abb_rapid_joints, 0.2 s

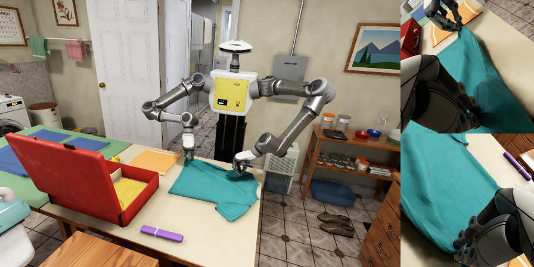R joints 40 52 -66 133 27 -78 65, 503 -130 877, -9 -3 -100, 93 36 -10, 0, tips 17 39 135, 26 51 135, 7 52 136, -11 47 60. L joints 91 59 -131 103 -6 20 74, 539 162 883, -4 -2 -100, -5 100 -1, 0, tips 17 -40 135, 26 -53 135, 6 -52 136, -11 -51 132. Torso joints 752. Base. Camera 1495 225 1497, -88 -27 -40, -31 95 4
T_ROB_R: MoveAbsJ [39.7,51.9,-66.3,133.4,27.1,-78.0,65.3], vmax, fine, tool0;
T_ROB_R: g_MoveTo 0.0;
T_ROB_R: Set_thumb [16.5,39.0,135.5];
T_ROB_R: Set_index [26.0,51.4,134.9];
T_ROB_R: Set_middle [7.0,52.3,136.5];
T_ROB_R: Set_ring [-10.7,46.9,60.3];
T_ROB_L: MoveAbsJ [90.8,59.0,-130.7,102.9,-6.2,20.4,74.3], vmax, fine, tool0;
T_ROB_L: g_MoveTo 0.0;
T_ROB_L: Set_thumb [16.7,-40.1,135.2];
T_ROB_L: Set_index [25.8,-53.0,135.4];
T_ROB_L: Set_middle [6.2,-52.4,136.1];
T_ROB_L: Set_ring [-11.2,-51.3,131.7];
Set_torso [751.7];
Set_base [0.0,0.0,0.0];

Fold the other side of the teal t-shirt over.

T_ROB_R: MoveAbsJ [42.5,50.7,-65.2,130.9,32.9,-80.2,65.6], vmax, fine, tool0;
T_ROB_R: Set_thumb [19.3,61.1,127.6];
T_ROB_R: Set_index [22.7,42.6,131.6];
T_ROB_R: Set_middle [5.6,42.1,130.7];
T_ROB_R: Set_ring [-10.7,46.3,60.4];
T_ROB_L: MoveAbsJ [91.9,57.1,-131.5,99.1,-4.7,24.1,75.6], vmax, fine, tool0;
T_ROB_L: Set_thumb [19.5,-62.0,127.4];
T_ROB_L: Set_index [22.8,-42.1,130.7];
T_ROB_L: Set_middle [5.8,-46.2,132.9];
T_ROB_L: Set_ring [-11.2,-51.9,131.6];
Set_base [0.1,0.0,0.0];
